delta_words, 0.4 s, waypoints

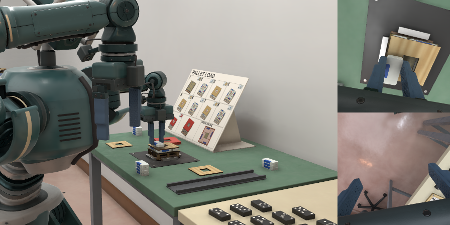R -91 184 858, 0 100 0, 39 0 92, 110. L -43 392 1599, 0 100 0, 89 0 45, 25. Base. Camera 456, 0 18 98, 100 0 0

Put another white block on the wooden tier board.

R right 0 L down 7 close 9 B500500499
